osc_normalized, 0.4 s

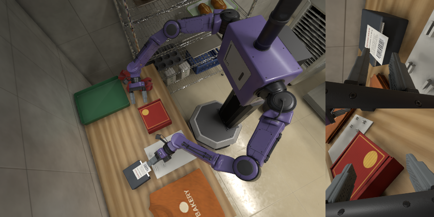R 645 -109 100, 14 87 -47, 83 -36 -42, 86. L 662 282 100, 83 25 -50, -47 -15 -87, 35. Base. Camera 555 398 1083, -4 -39 -92, -96 27 -7

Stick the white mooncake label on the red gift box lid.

[0.000, 0.000, 0.000, 0.000, 0.000, 0.000, -0.84, 0.135, 0.044, -0.067, 0.000, 0.000, 0.000, 0.26, 0.000, 0.000, 0.000]
